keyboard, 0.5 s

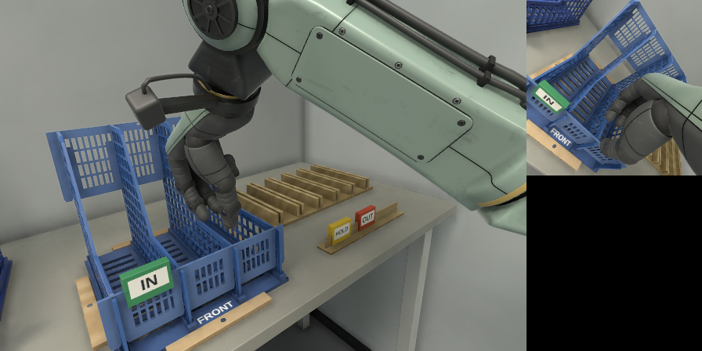R -69 169 368, 17 98 14, -66 1 76, 30, tips 20 31 149, 31 80 150, 8 81 150, -13 48 79. Camera 325, -1 31 95, 100 5 0

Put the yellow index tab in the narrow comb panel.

> d94 w71 e1 j1 x1
